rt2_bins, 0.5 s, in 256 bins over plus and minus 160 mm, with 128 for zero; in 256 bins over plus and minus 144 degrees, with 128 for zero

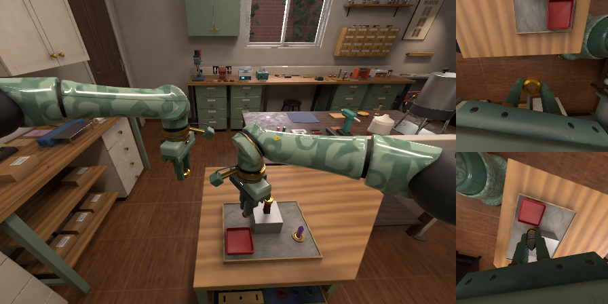R 479 65 171, 0 0 -100, 67 74 0, 14. L 515 268 227, -1 -1 -100, -100 -5 1, 35. Base. Camera 150 25 578, 80 23 -56, 28 -96 0

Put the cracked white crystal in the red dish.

0 119 135 59 128 128 128 234 128 128 128 128 128 128 255 128 128 128
